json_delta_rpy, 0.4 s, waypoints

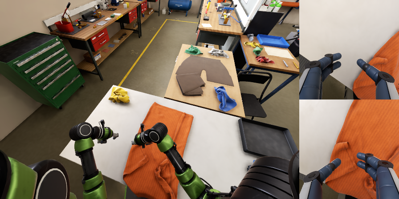R 339 47 135, 15 7 -99, 17 -99 -4, 38, tips 0 -28 145, 12 27 146, -12 27 146. L 357 252 150, 12 6 -99, 25 -97 -2, 37, tips 0 28 145, 12 -27 146, -12 -27 147. Base. Head 0 52. Camera 107 1 867, 62 0 -78, 0 -100 0

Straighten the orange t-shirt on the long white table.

{"right": {"position": {"x": -0.1, "y": -0.3, "z": 0.1}, "rotation": {"roll": 0.1, "pitch": 0.0, "yaw": 0.0}, "thumb": {"thumb_x": 0.0, "thumb_y": -0.3, "thumb_z": 0.0}, "index": {"index_x": 0.0, "index_y": 0.1, "index_z": 0.0}, "middle": {"middle_x": 0.0, "middle_y": 0.6, "middle_z": -0.2}}, "left": {"position": {"x": -0.1, "y": -0.3, "z": 0.1}, "rotation": {"roll": 0.1, "pitch": 0.0, "yaw": 0.0}, "thumb": {"thumb_x": 0.0, "thumb_y": -0.1, "thumb_z": 0.0}, "index": {"index_x": 0.0, "index_y": -0.9, "index_z": 0.4}, "middle": {"middle_x": 0.0, "middle_y": -0.1, "middle_z": -0.1}}, "base": {"forward": 0.1, "left": 1.0, "turn_left": 6.4}, "head": {"pan": 0.0, "tilt": 0.1}}
